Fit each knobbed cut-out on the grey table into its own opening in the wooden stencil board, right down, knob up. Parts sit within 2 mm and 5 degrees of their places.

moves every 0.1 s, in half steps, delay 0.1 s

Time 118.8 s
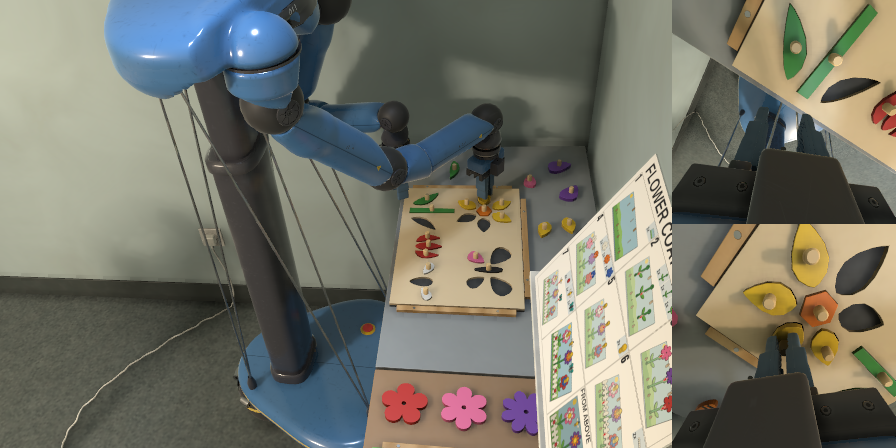C541 R562789596500600500429500430010e499723548 L507781597500600500525500403035e442735641

R500510500
R500506500
hold
hold
R500502500500500500510
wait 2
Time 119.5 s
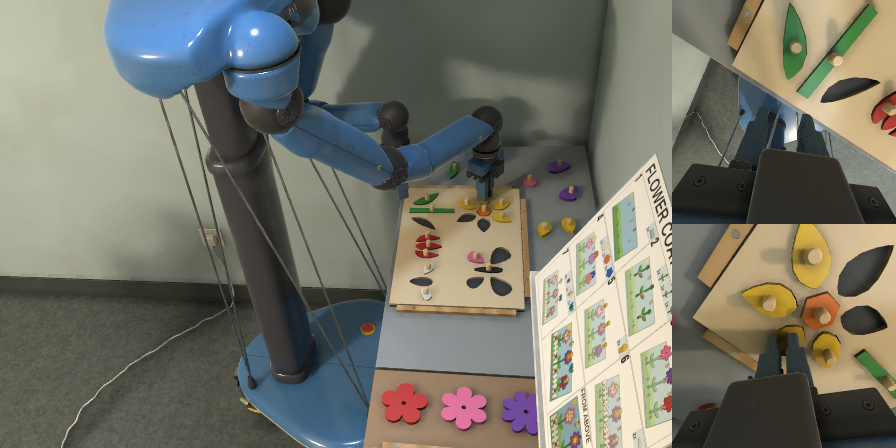C541 R562791596500600500429500430010e499723548 L507780597501600500525500403035e442735641

hold
hold
hold
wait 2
R500476500
R498456496500500500514
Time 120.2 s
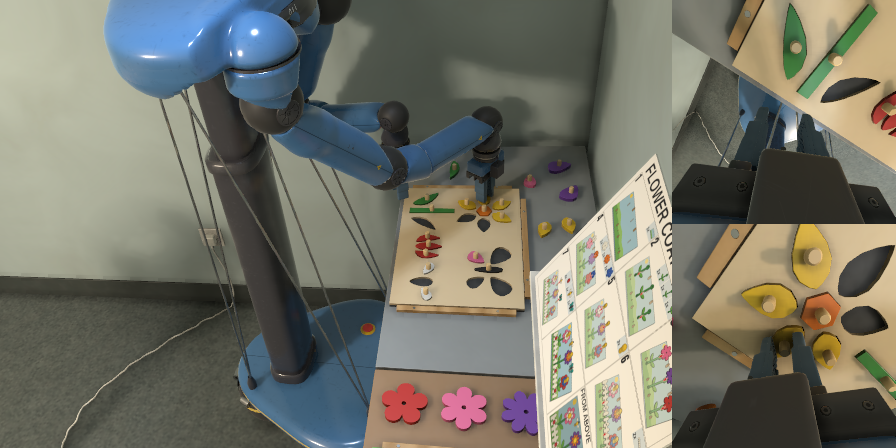C541 R562791596499600500429500430020e499723548 L507781597501600500525500403035e442735641

R490456481
R478468458
R464484428
R453496403
R446500392
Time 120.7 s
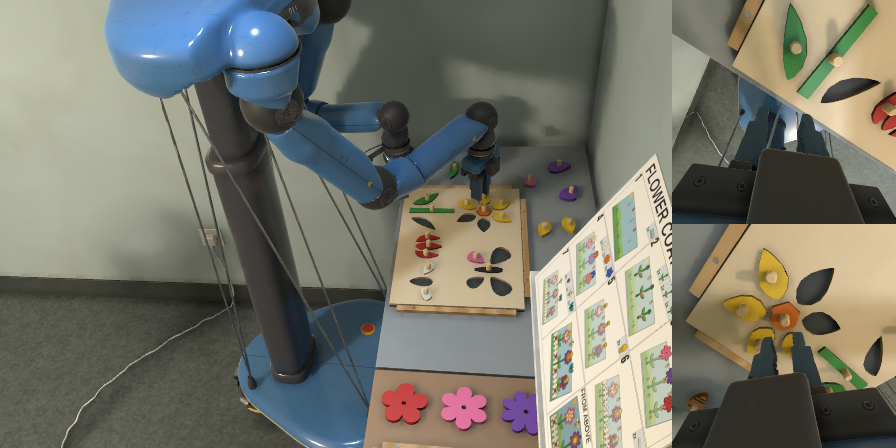C541 R556782585500600500429500430020e492730541 L507781597500600500525500403035e442735641

R445502390 L502500502
R446502392 L512502513500502500500
R446502392498500500500 L528502527500504500500
R446502392 L550504544500506500500
R446502392 L566508558500508500500
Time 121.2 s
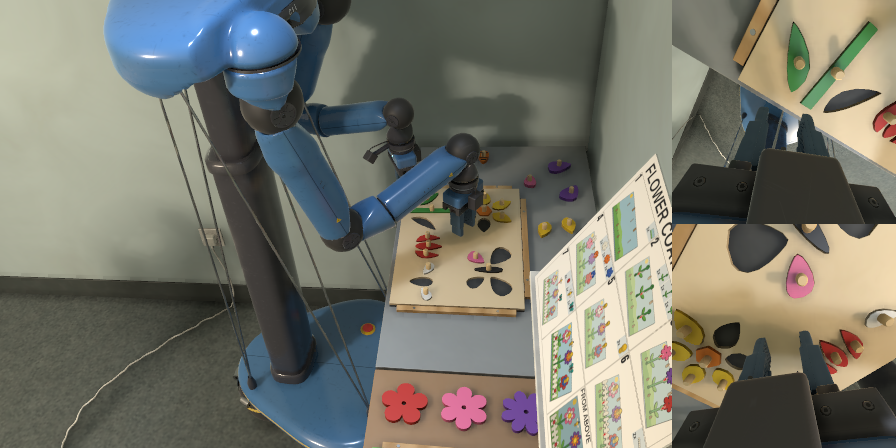C541 R541782555500600501429501430034e473742523 L512781601500600500523500403035e440735637

R445500390 L573506565502508500500
R445500390 L575502569502508500500
R448502394 L575500569502508500500
R448502394 L575500569502508500500
R446500392 L575502569502510498500
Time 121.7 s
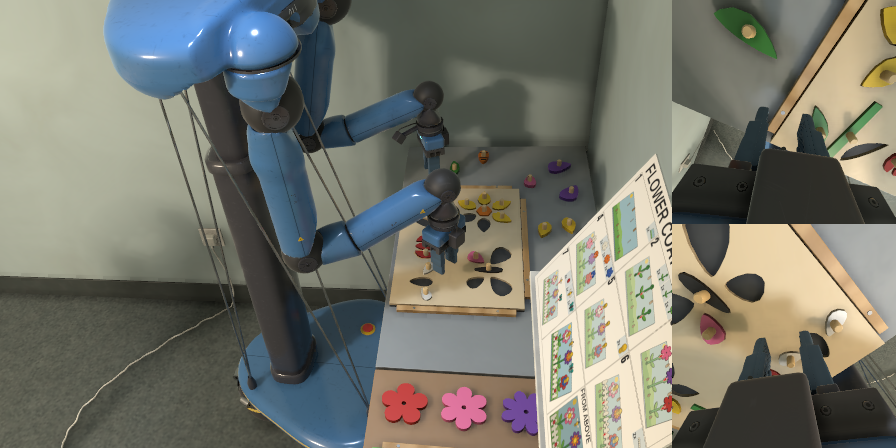C541 R526782525500600501429501430034e452745513 L532782619500600499515499401035e452742618

R446498392 L571506565502510498500
R445498390 L555512551502506500500
R446498392 L539516533502504500500
R446496392 L520510516
R448496396
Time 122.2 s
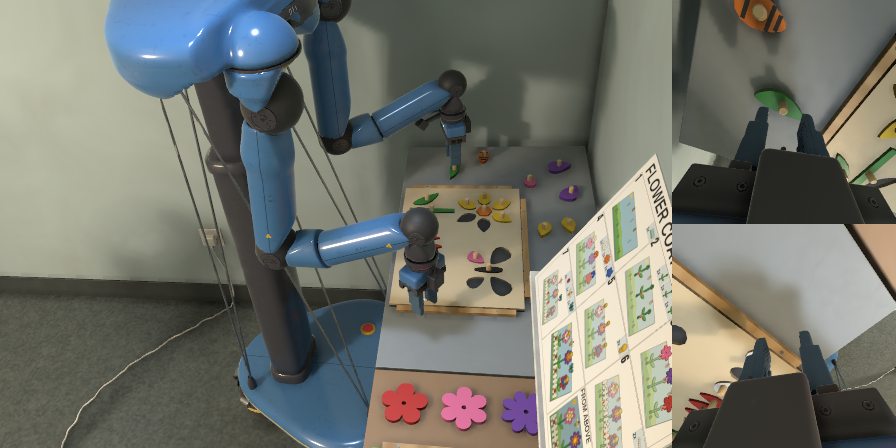C541 R511781496500600501429501430034e438743516 L547785633500600499509499400035e470744617

R457498417 L500500500
R471498443
R486498472
R497500490
hold
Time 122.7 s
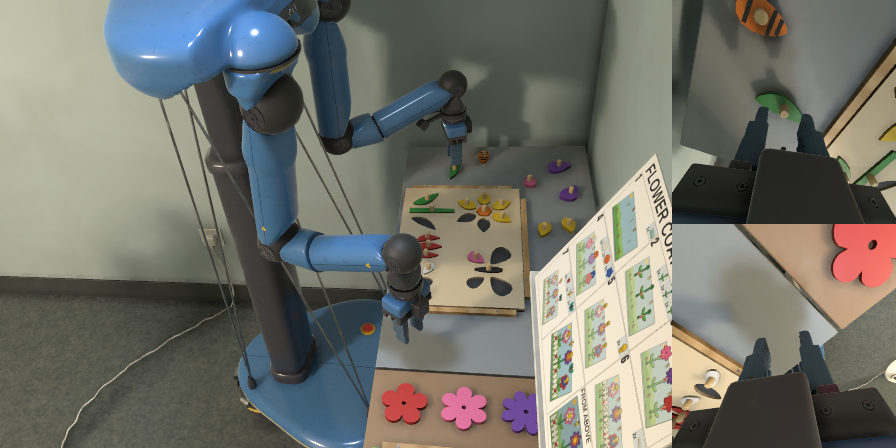C541 R503780480500600500429500430034e439743521 L547785633501600500509500400035e470744617

hold
L498514498500500500495
L498528498500500500487
L500532500
L502528502
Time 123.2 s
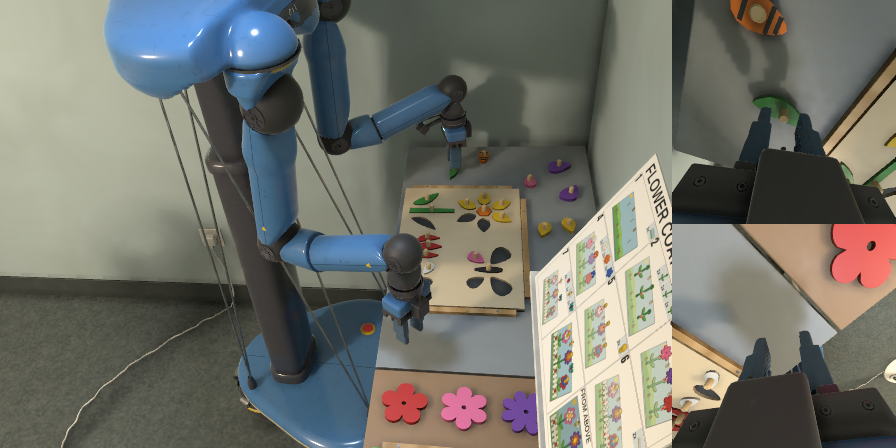C541 R503781479500600500429500430034e439743521 L547789633501600500509500400022e470744617

L500516500
hold
hold
L500500500500500500478
hold
hold
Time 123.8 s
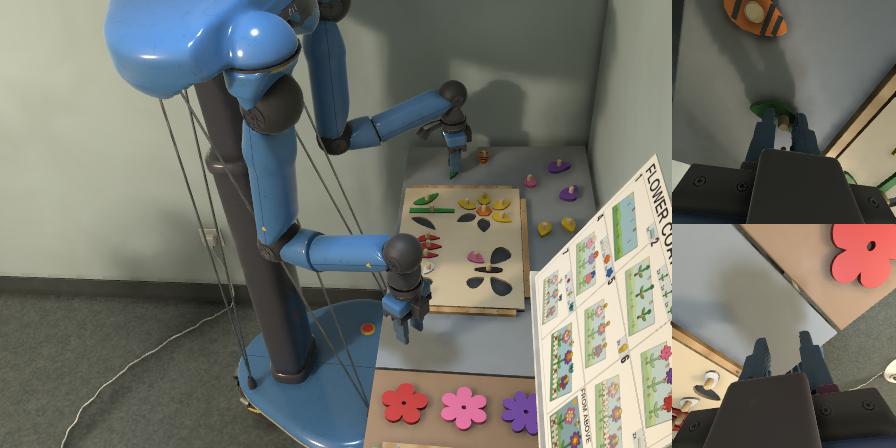C541 R503781479500600500429500430034e439743521 L547792633501600500509500400022e469744616

hold
hold
hold
hold
hold
L500476500
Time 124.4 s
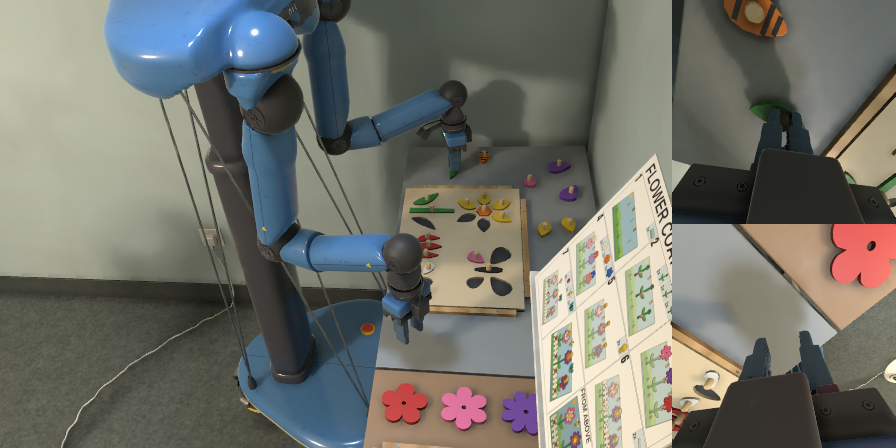C541 R503781479500600500429500430034e439743521 L547792633501600500509500400010e469744616

L498454498500498502500
L492448483500490502500
L481454462500478500500
L467474434500462500500
L456492411498450500500
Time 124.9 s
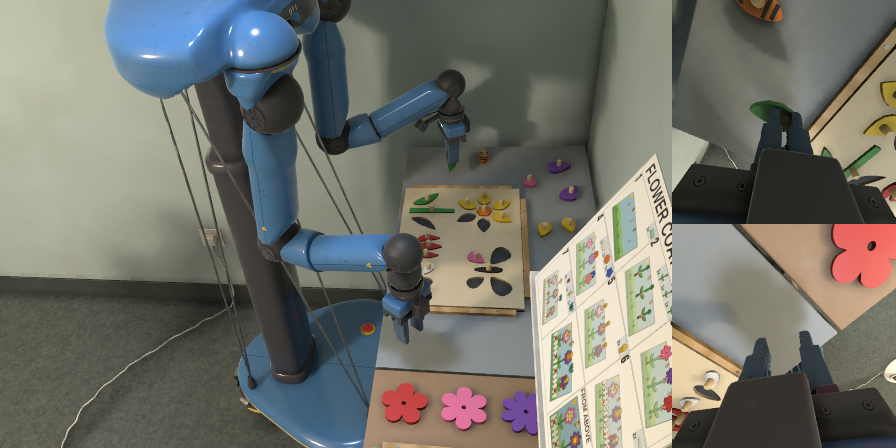C541 R503781479500600500429500430034e439743521 L544781627501600501521501402010e468744617

L451500401498444500500
L451500401498442500500
L451500401498442500500
L453502399498444500500
L453502399498444500500
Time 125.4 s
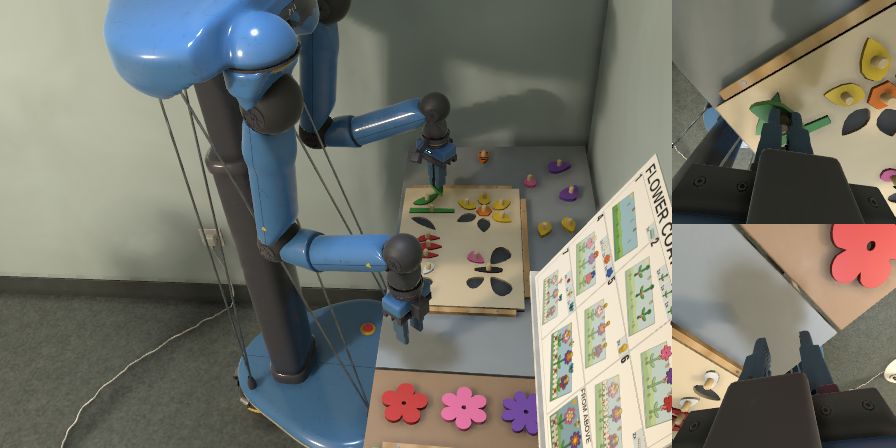C541 R503781479500600500429500430034e439743521 L531781600500600501568501427010e458743623

L453502405496444501500
L462508424496456501500
L475516449498472500500
L489526475498486502500
L497532492
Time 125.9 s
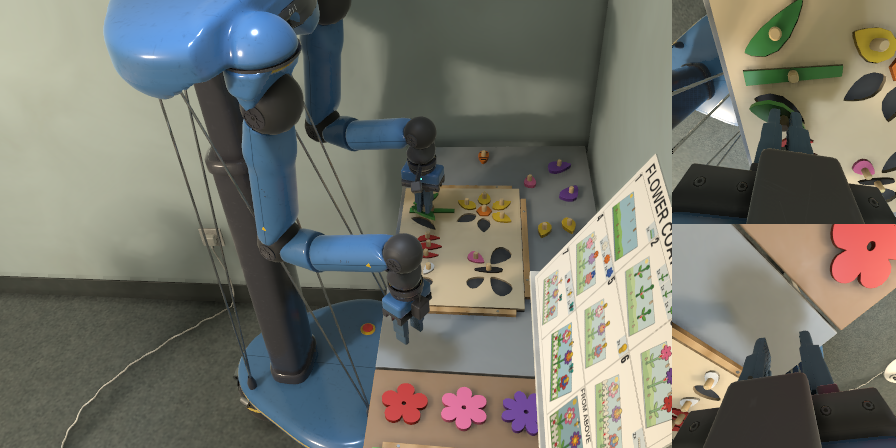C541 R503781479500600500429500430034e439743521 L521783580500600501591500459010e461743630

L500520500500498500500
L500506500
hold
hold
L500506500
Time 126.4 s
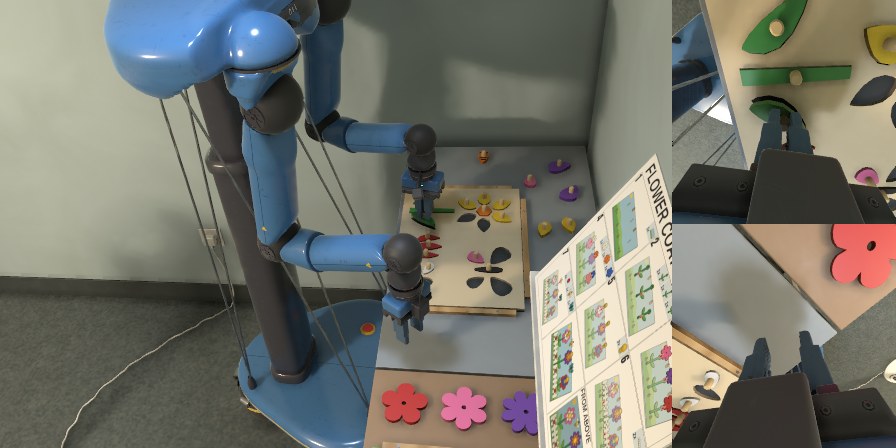C541 R503781479500600500429500430034e439743521 L521787579500600500592500460010e461743630

L500514500
L500512500
L500508500
L498508500
L498510500
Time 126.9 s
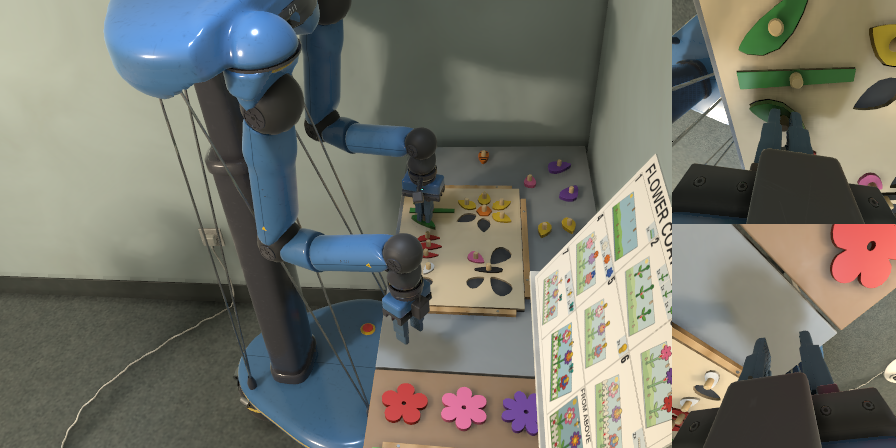C541 R503781479500600500429500430034e439743521 L521790579500600501592500460010e461743631

L500506500
hold
hold
L500500500498500500510
hold
L500500500500500500500
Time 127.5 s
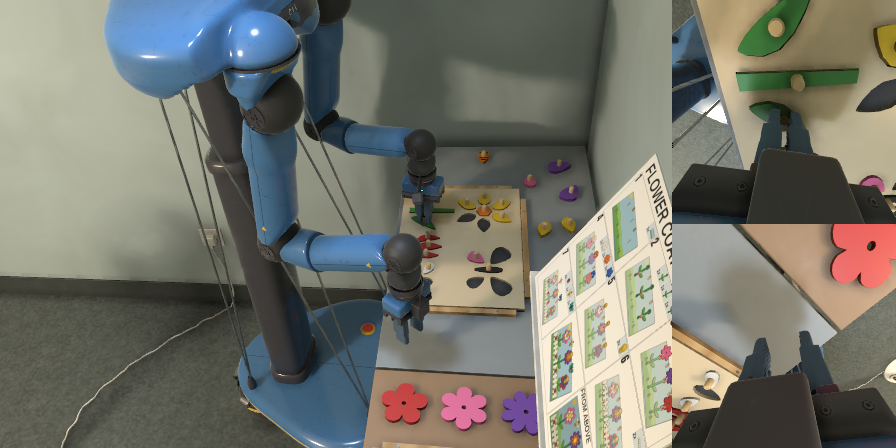C541 R503781479500600500429500430034e439743521 L521791579500600500592500460010e461742631

hold
hold
L500500500
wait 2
L500476500
L504456501500500500514
L519458510
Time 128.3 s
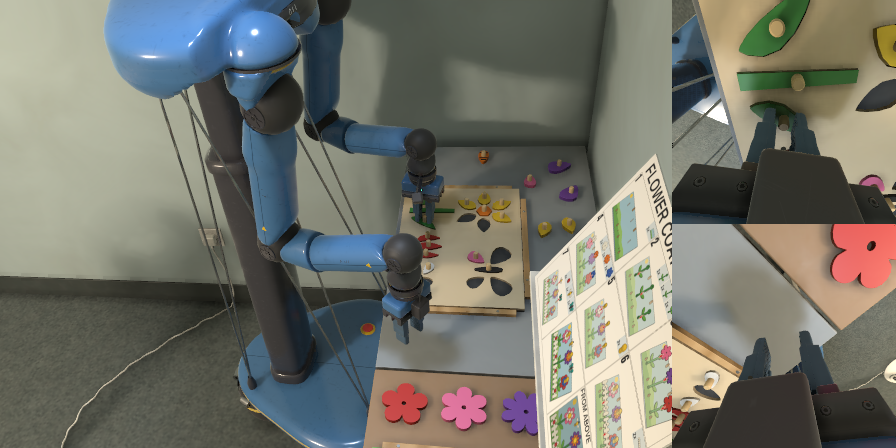C541 R503781479500600500429500430034e439743521 L521789579500600500592500460020e461742631

L541468521
L573482533
L599496546
L610500552502502500500
L612500552
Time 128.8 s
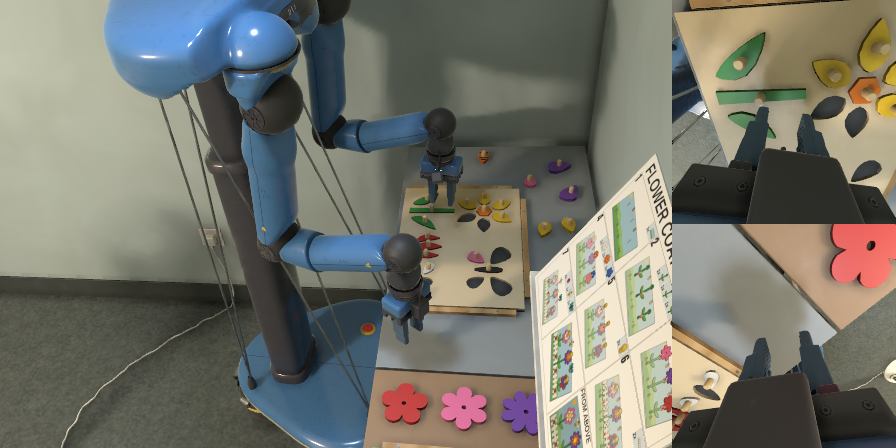C541 R503781479500600500429500430034e439743521 L536782587500600499592500460034e468744622

L610500552
L610500552
L612500552
L612500552
L612500552500502498500
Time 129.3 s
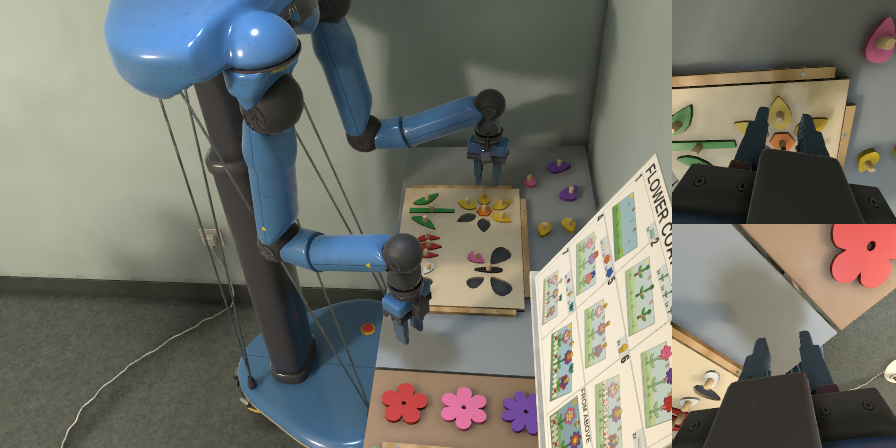C541 R503781479500600500429500430034e439743521 L567782601499600500591500459034e491743615

L609498550
L611498550
L612500552
L612502552
L605504549
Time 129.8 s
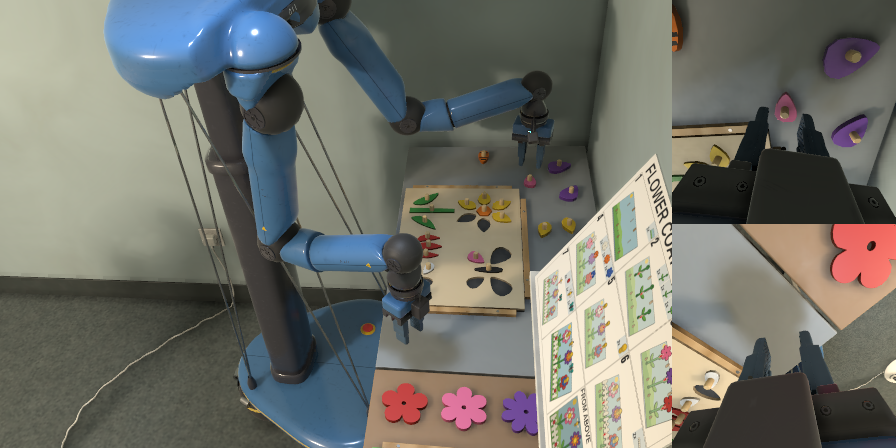C541 R503781479500600500429500430034e439743521 L598782616499600499591500458034e519734617

L582512538
L556518525502502498500
L528512511
hold
hold
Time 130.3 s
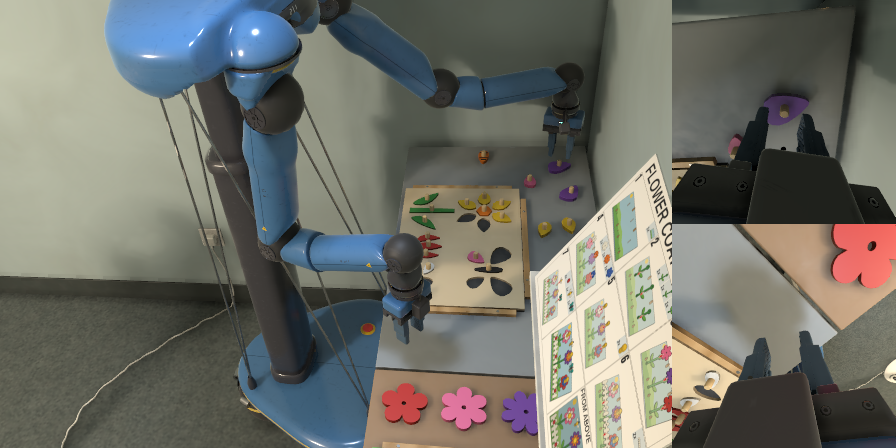C541 R503781479500600500429500430034e439743521 L617785625500600500591500457034e537721621

hold
hold
L502502498
hold
hold
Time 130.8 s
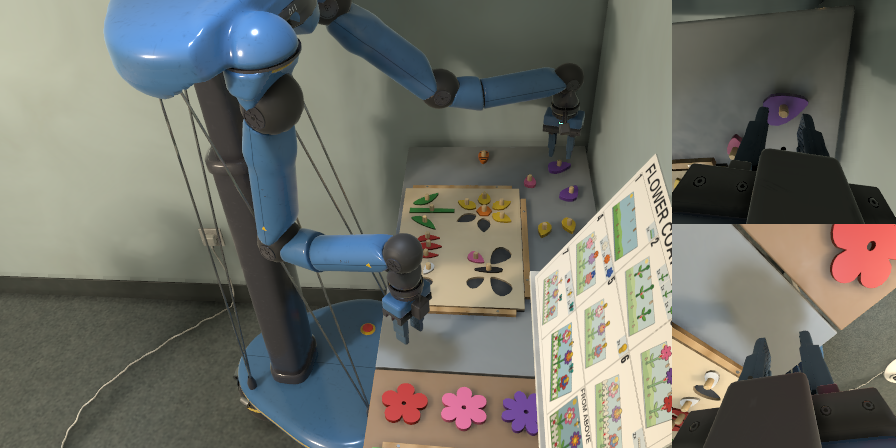C541 R503781479500600500429500430034e439743521 L617785625500600500590500457034e537721621

hold
L500514500500500500496
L500528500500500500488
L498532500
L500528500
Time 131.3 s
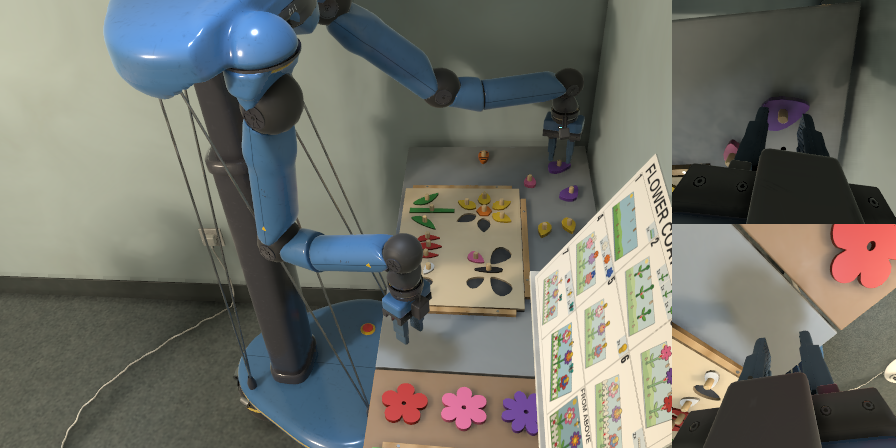C541 R503781479500600500429500430034e439743521 L617789625500600500590500457034e538720621

L500516500
hold
hold
L500498500500500500478
hold
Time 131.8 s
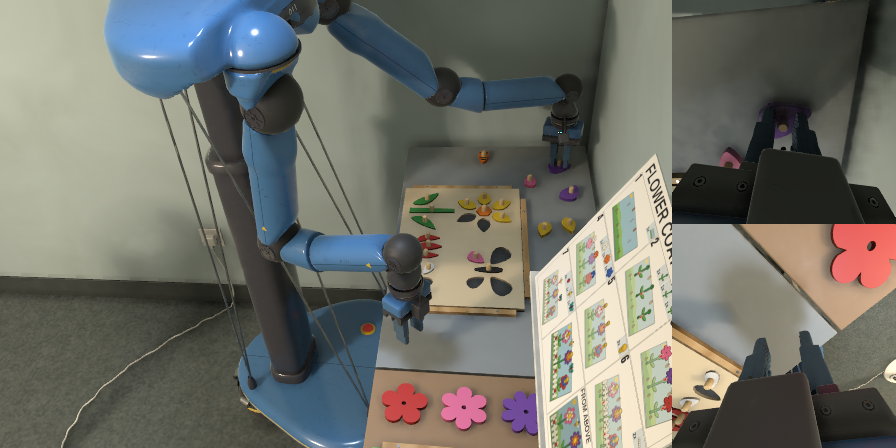C541 R503781479500600500429500430034e439743521 L617792625500600500590500457016e538720621

hold
hold
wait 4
L498498500
hold
hold
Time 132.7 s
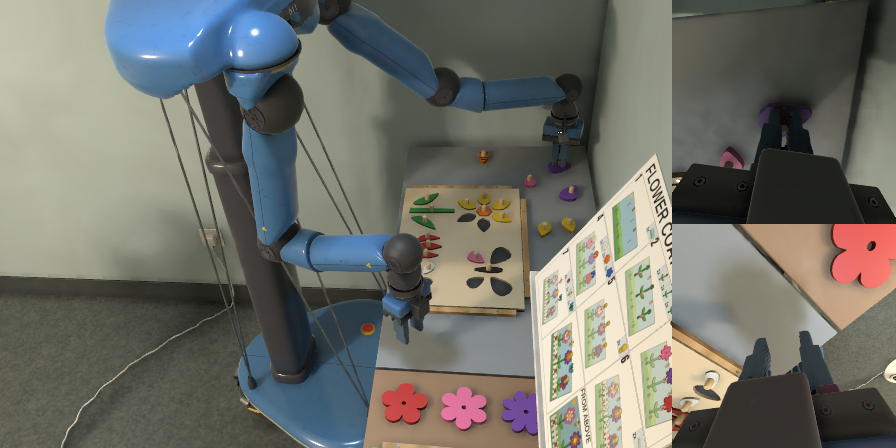C541 R503781479500600500429500430034e439743521 L617792625500600500590500457010e538720621

hold
L500478500
L498456498
L490450487500510500500
L480458470500526500500
L467472450500544502500
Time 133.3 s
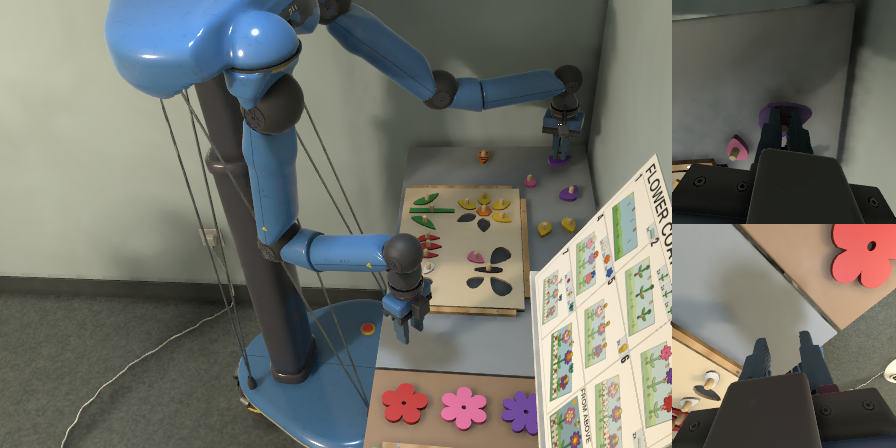C541 R503781479500600500429500430034e439743521 L616785624501600500589500455010e536722620

L455488433500556502500
L450498426500562500500
L448500424500564500500
L450500424500564502500
L450500426498564502500
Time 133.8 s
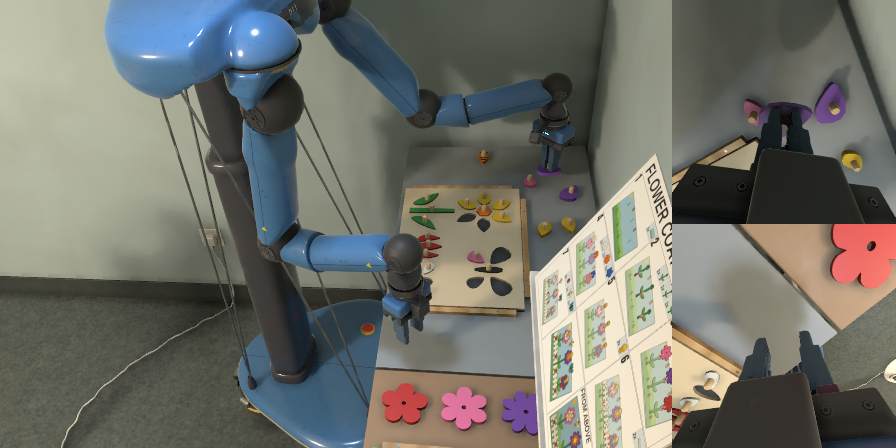C541 R503781479500600500429500430034e439743521 L604781606501600500554500416010e524730613

L450500426498564502500
L450500424500564500500
L450500424500564500500
L450500426500564502500
L450500426500564500500
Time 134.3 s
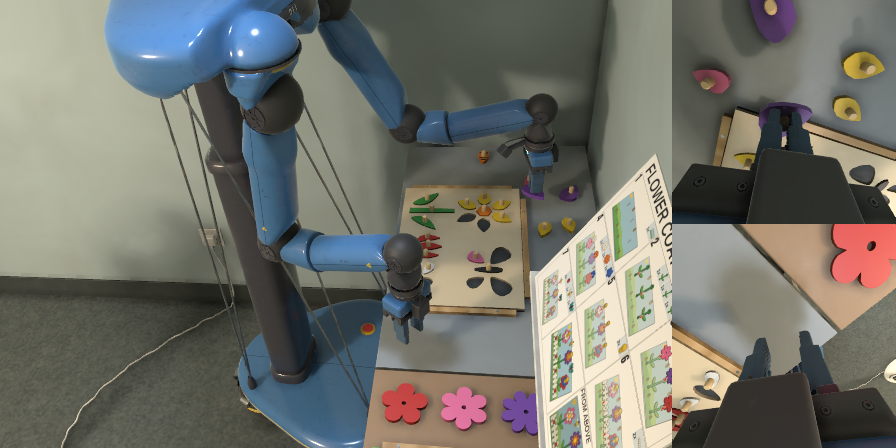C541 R503781479500600500429500430034e439743521 L590781585500600500494500400010e514735607

L450500426498562500500
L450500426498562502500
L450500426500564502500
L450500426500564500500
L450498424498564500500
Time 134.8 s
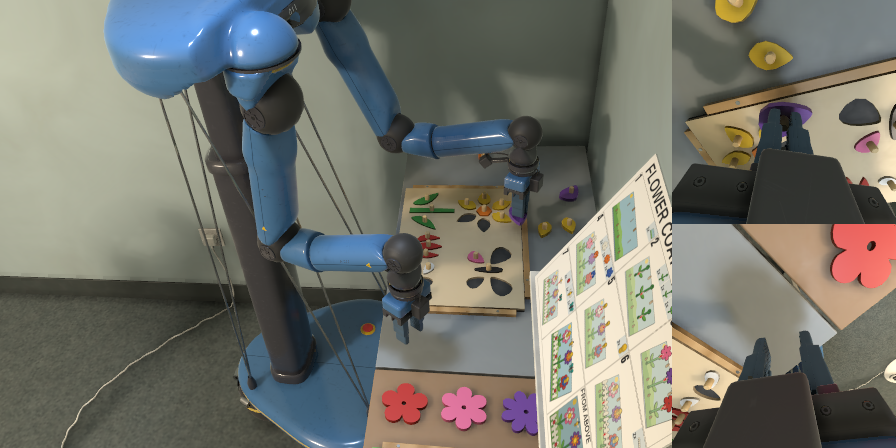C541 R503781479500600500429500430034e439743521 L576781564500600500437500422010e507737601

L450498424498564500500
L453500429500560500500
L463508446500546500500
L477514463498532500500
L490524481498516500500
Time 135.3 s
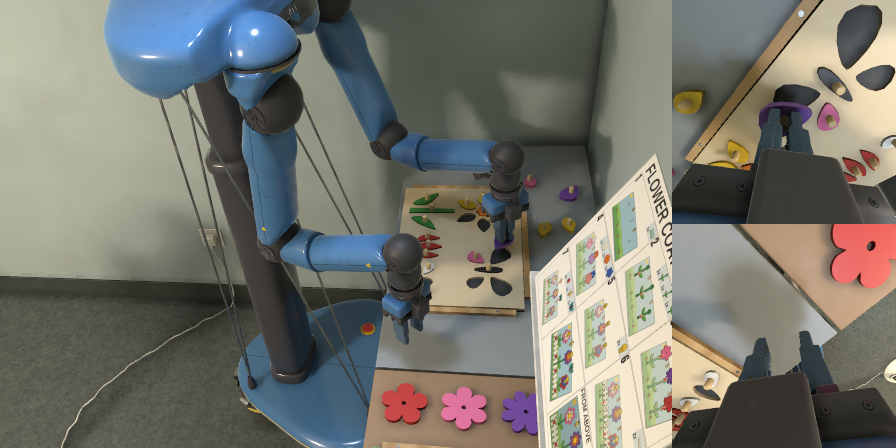C541 R503781479500600500429500430034e439743521 L563782545500600500405501468010e503737595

L497530494
L498520502
L500506502
L500500500
hold
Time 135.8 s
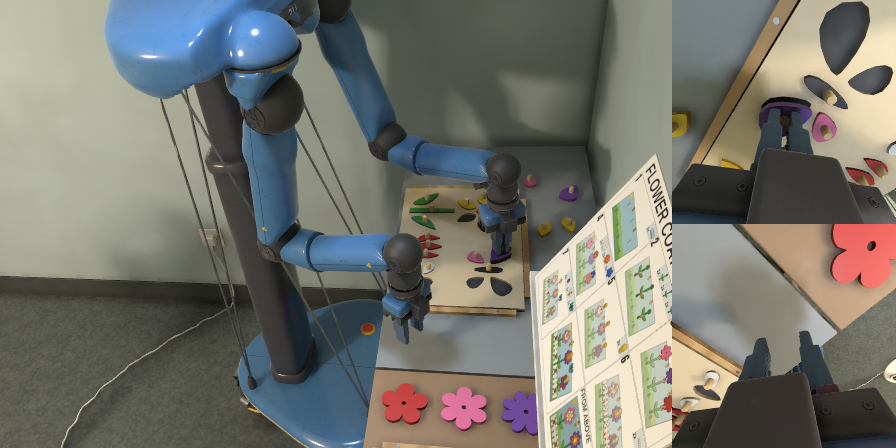C541 R503781479500600500429500430034e439743521 L562787542500600500403500475010e502738595

hold
L500506500
L500512500
L498512498
L498510498
L500510500
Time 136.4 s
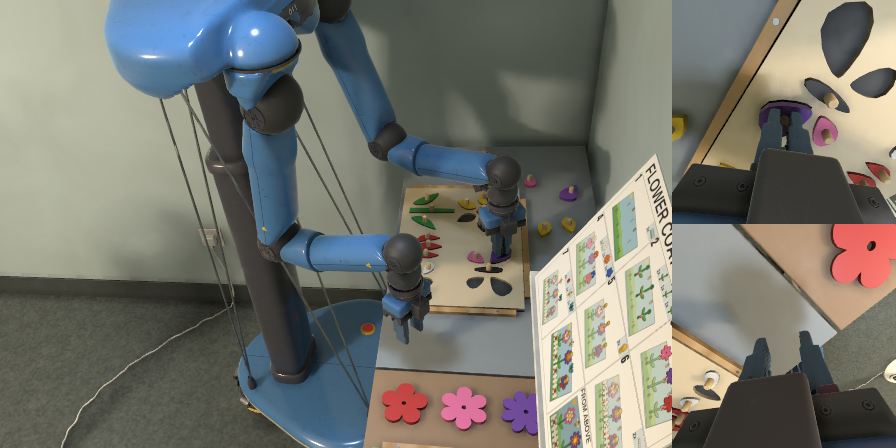C541 R503781479500600500429500430034e439743521 L562789542500600500403500475010e502738595

L500508502
L500504502
L500502500
hold
hold
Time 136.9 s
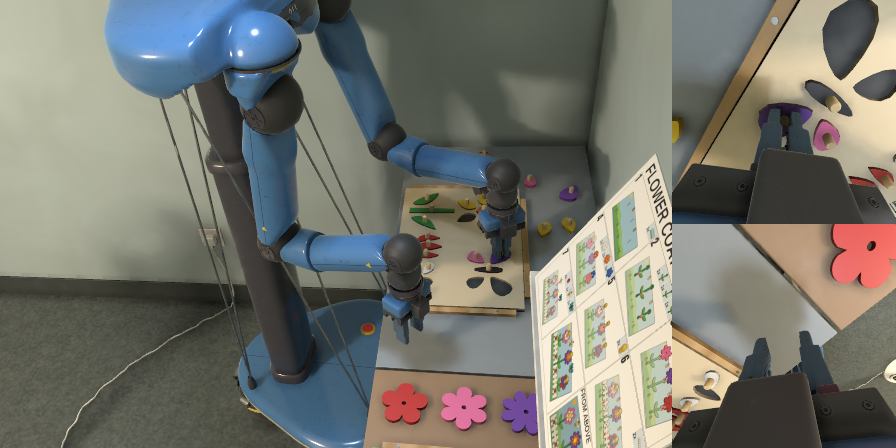C541 R503781479500600500429500430034e439743521 L562791542500600500403500475010e502738595

L500500500500500500510
hold
hold
hold
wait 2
L498476500
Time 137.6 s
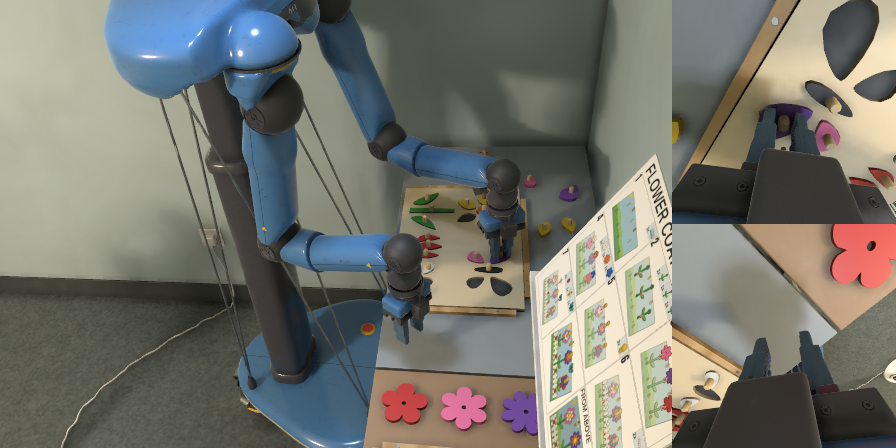C541 R503781479500600500429500430034e439743521 L562791542500600500403500475020e502738595

L502456502500498500514
L519458510500490500500
L543470521502478502500
L573482535500460502500
L597494548500446500500
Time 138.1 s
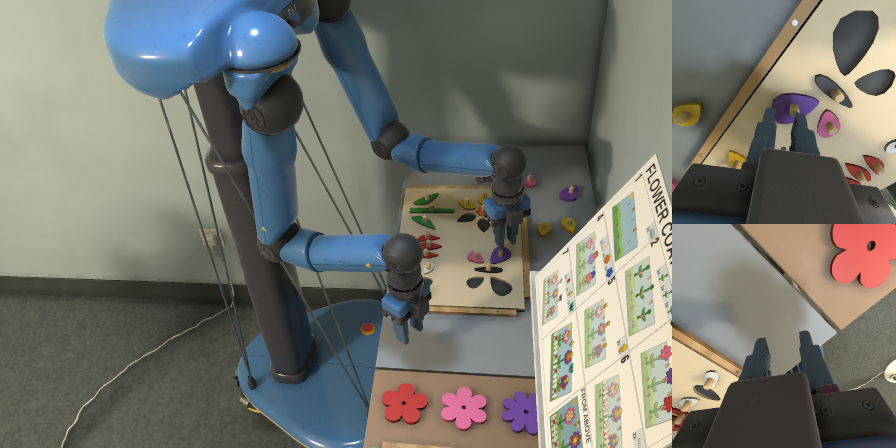C541 R503780479500600500429500430034e439743521 L566783544500600500406500467021e505736594

L608500553500442500500
L610500554500442500500
L610500554502442498500
L603502551502444498500
L580512540500456498500
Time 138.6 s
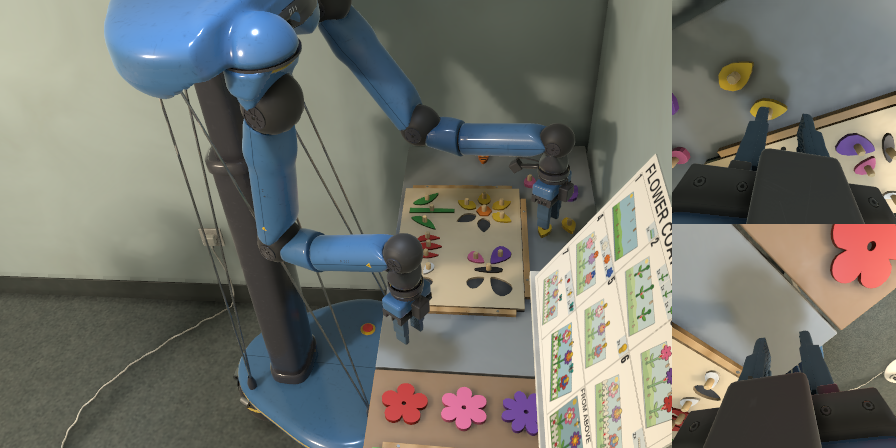C541 R503781479500600500429500430034e439743521 L596782559499600500437500423034e524727594

L554518525500470498500
L526512513500484498500
hold
hold
L500500498
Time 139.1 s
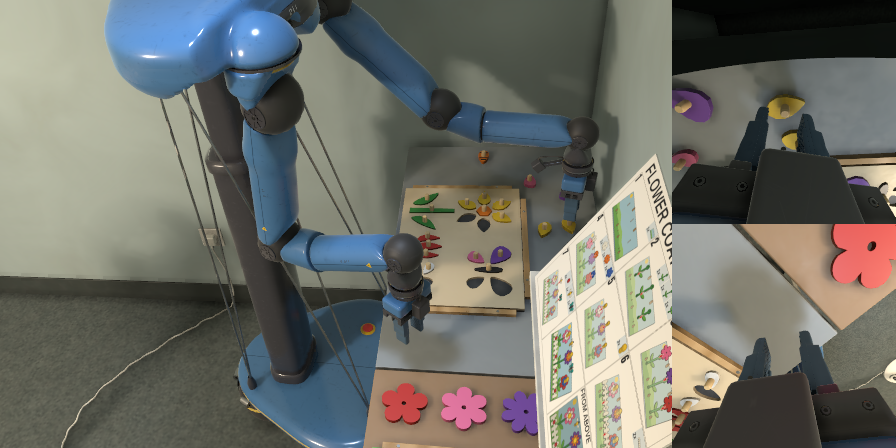C541 R503781479500600500429500430034e439743521 L608785565500600500458500409034e534719595

hold
hold
L500516500500500500496
L498530500500500500488
L498530500
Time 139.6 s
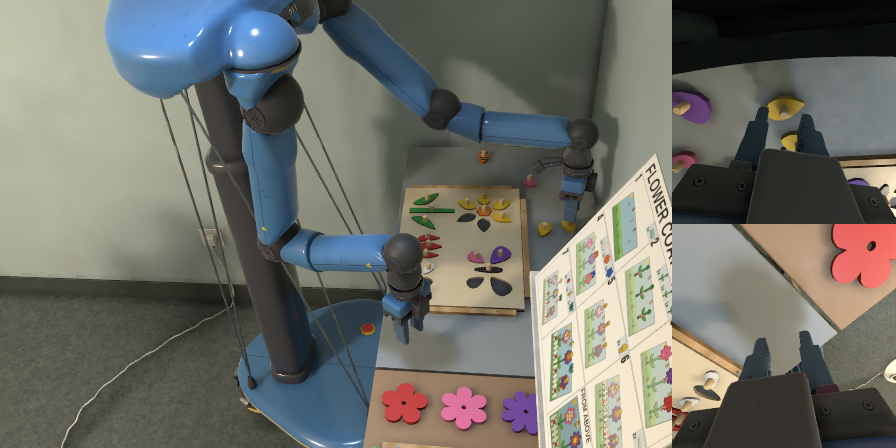C541 R503781479500600500429500430034e439743521 L608787565500600500458500409034e535719594

L500526500
L500516500
hold
hold
L500498500500500500478
hold
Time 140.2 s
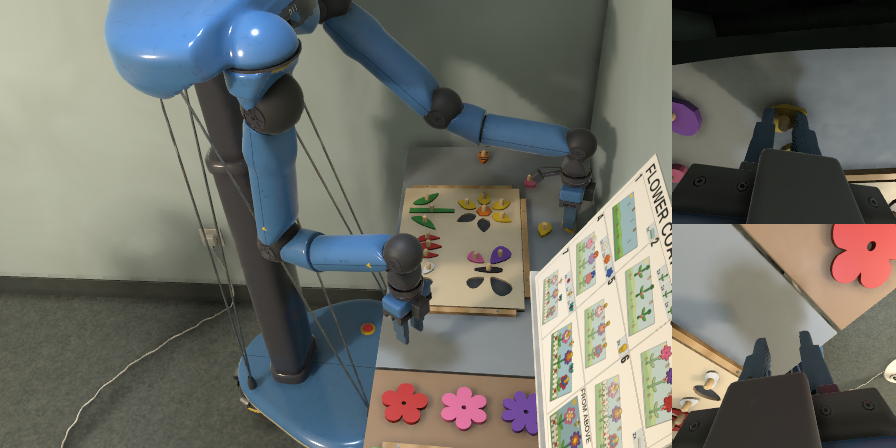C541 R503781479500600500429500430034e439743521 L608792565500600500458500409022e535718594

hold
hold
hold
hold
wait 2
L500478500
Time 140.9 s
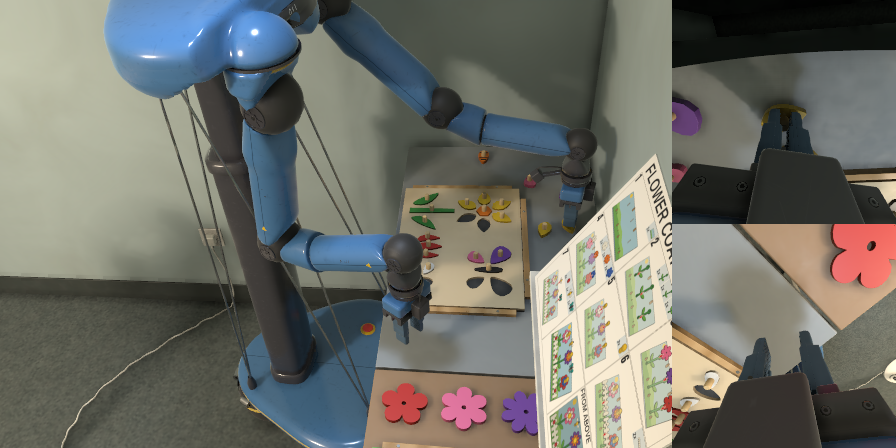C541 R503781479500600500429500430034e439743521 L608792565500600500458500409010e535718594

L496456501
L478448503500504500500
L452454506500506502500
L419472511500510502500
L391492512500512502500
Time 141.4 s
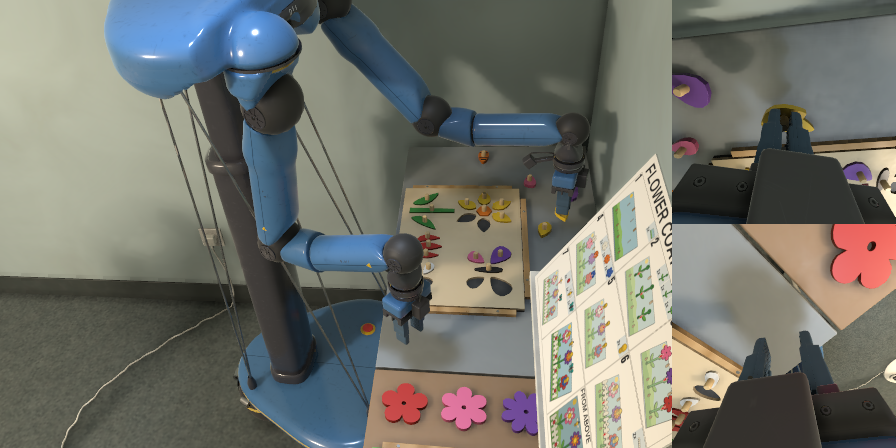C541 R503781479500600500429500430034e439743521 L601781566500600500455500411010e529724596

L379500514500514502500
L377500516500516502500
L377502516500514502500
L383504515500514502500
L409508512500512502500
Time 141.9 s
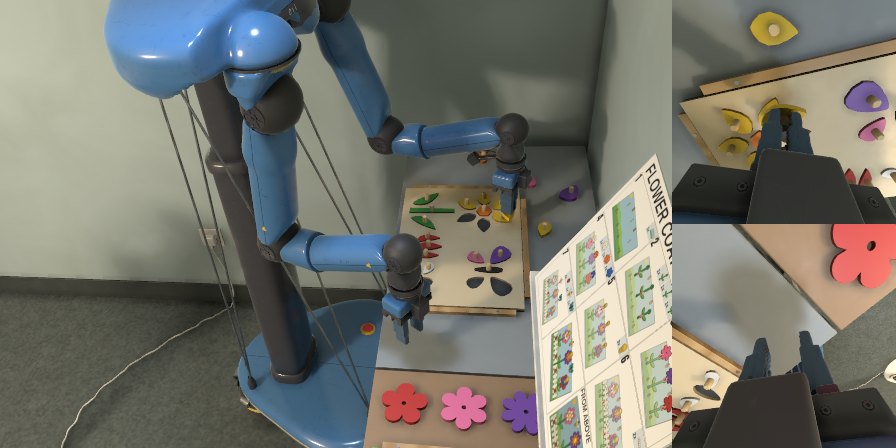C541 R503781479500600500429500430034e439743521 L568781570500600500444500417010e502740605

L439516508500508502500
L468528502
L492534501
L500522500
L500506500
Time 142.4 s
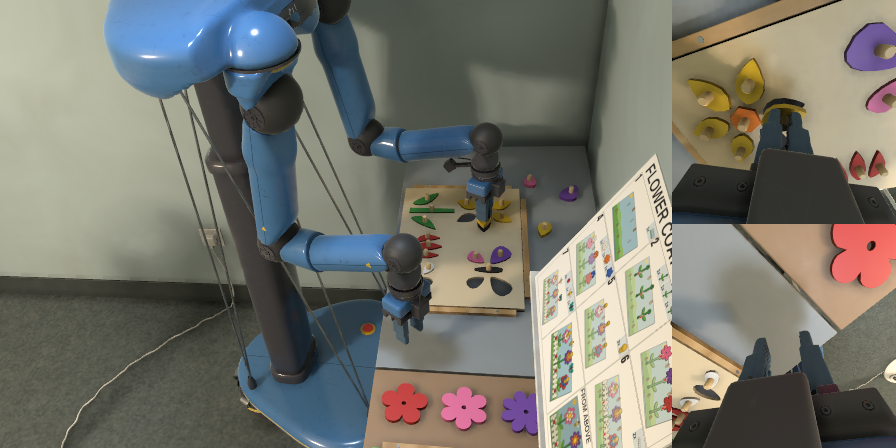C541 R503781479500600500429500430034e439743521 L557787571499600500439499420010e489743610

hold
hold
L500506500
L502514500
L500512500
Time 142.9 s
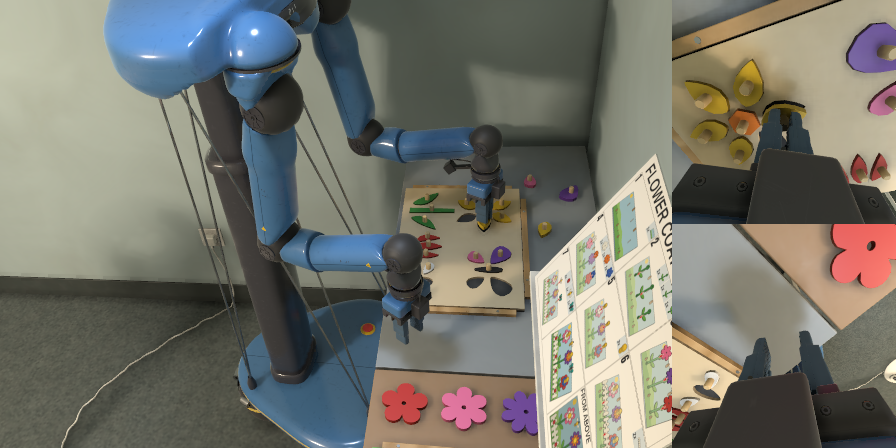C541 R503781479500600500429500430034e439743521 L557788571499600500439499420010e489743610

L500508500
L500510500
L500510500
hold
hold
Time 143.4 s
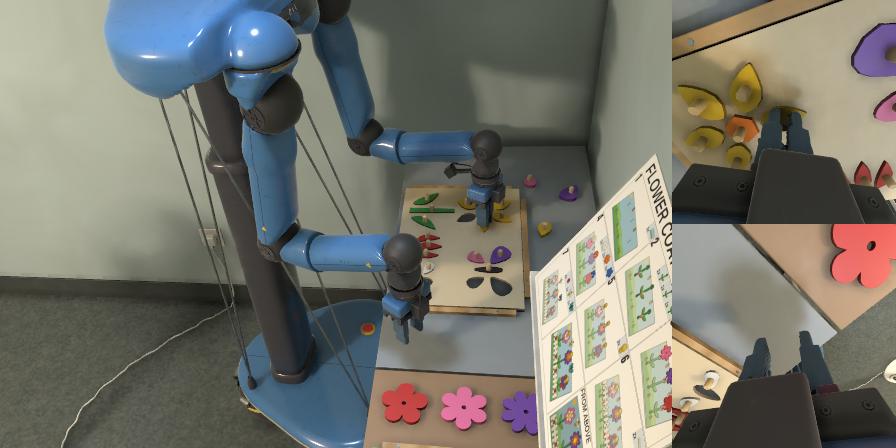C541 R503781479500600500429500430034e439743521 L557791571499600500439499420010e489743610

L500502500500500500510
hold
hold
hold
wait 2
L498476500
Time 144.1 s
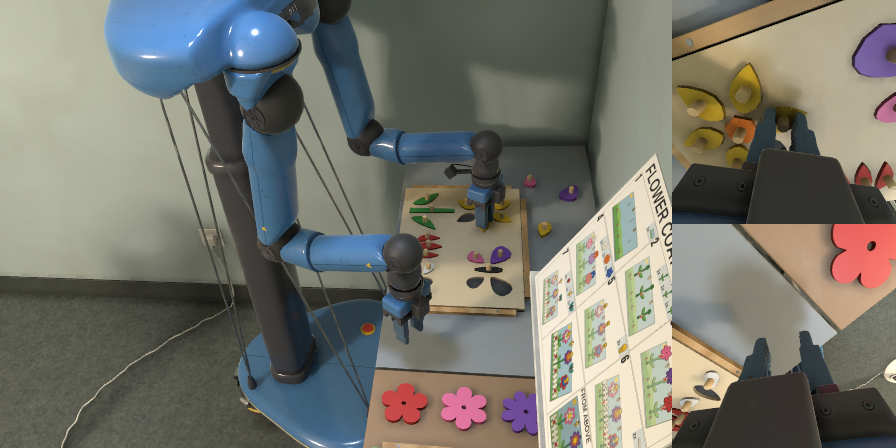C541 R503781479500600500429500430034e439743521 L557791571499600500439499420020e489743610

L501456504500498498514
L514456514500490500500
L526468529502480500500
L547484548502466500500
L563496566500452500500
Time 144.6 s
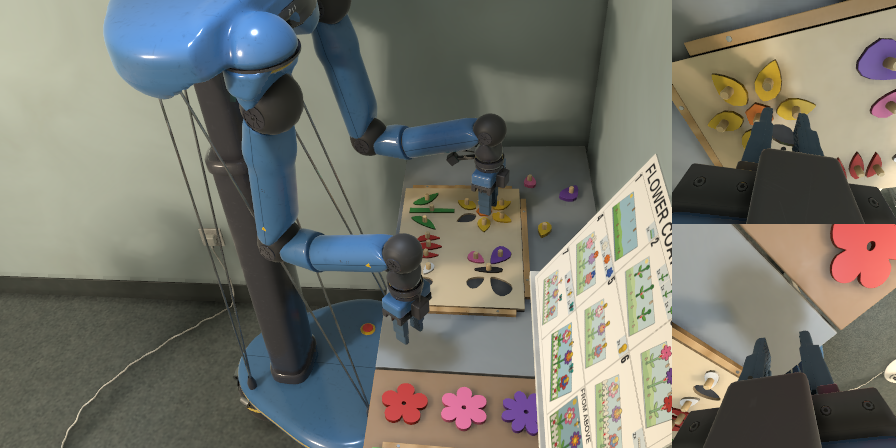C541 R503781479500600500429500430034e439743521 L561782576500600500449500414033e491743610

L568500576500446500500
L568500576500446500500
L568498576500448500500
L568498576500448500500
L570502576502446500500
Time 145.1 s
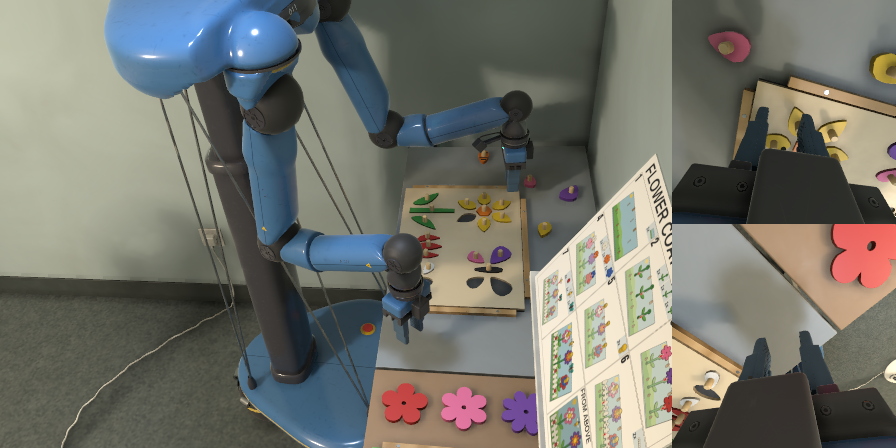C541 R503781479500600500429500430034e439743521 L580782597499600499497499400034e502740612

L566508572502448500500
L552514556502460498500
L533516536502474498500
L514510516
L504502503500498498500
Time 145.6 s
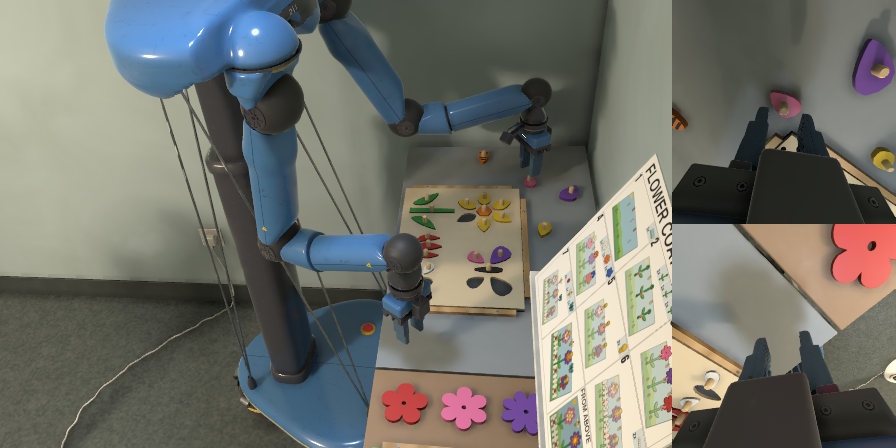C541 R503781479500600500429500430034e439743521 L594785612500600500534500406034e515736616

hold
L500500500500500500500
L500500500
L500502500500500500496
L498514500
L498526498500500500488
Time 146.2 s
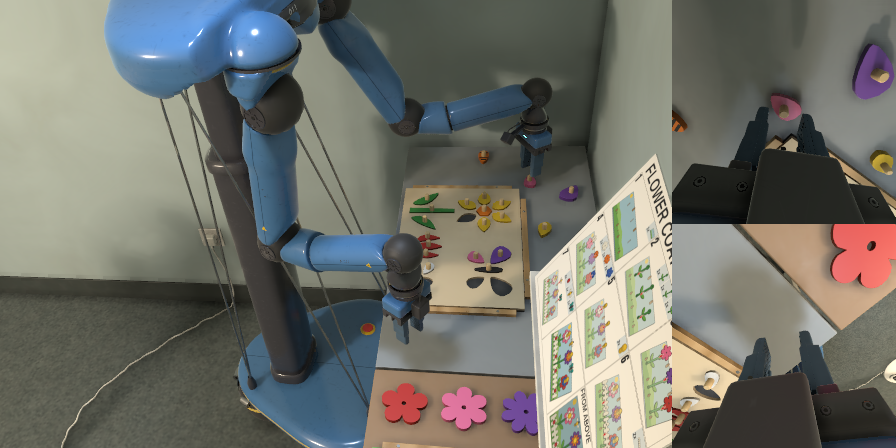C541 R503781479500600500429500430034e439743521 L594785612500600500534500406034e515736616

L500530498
L500528500
L500516500
L500504500
hold
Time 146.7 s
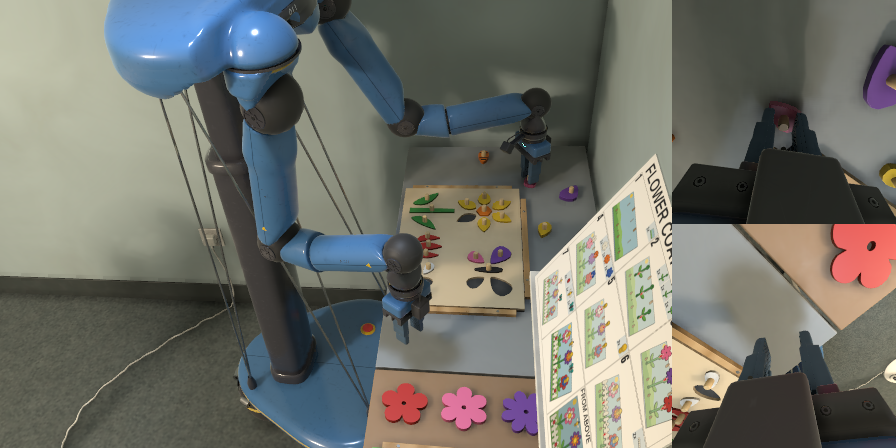C541 R503781479500600500429500430034e439743521 L594792612500600500534500406022e514736616

L498498500500500500478
hold
L500500500
hold
hold
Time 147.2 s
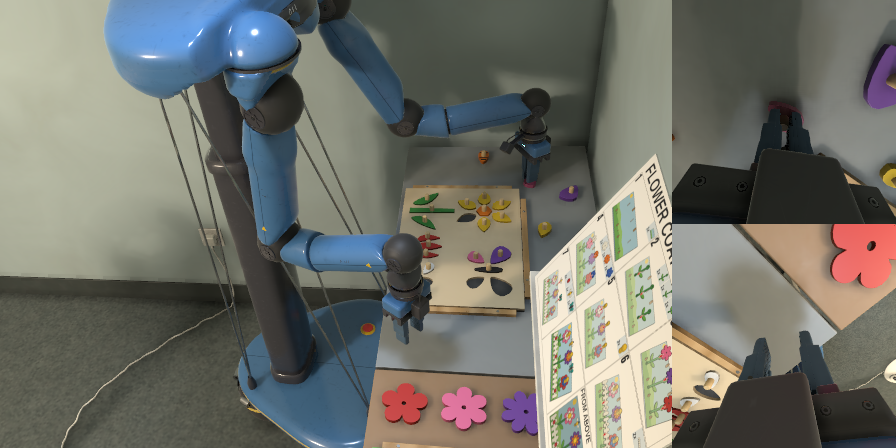C541 R503781479500600500429500430034e439743521 L594792612500600500534500406010e514736616

hold
L500478500
L500456498
L490448483500506500500
L477452461500512500500
L461472432500518500500
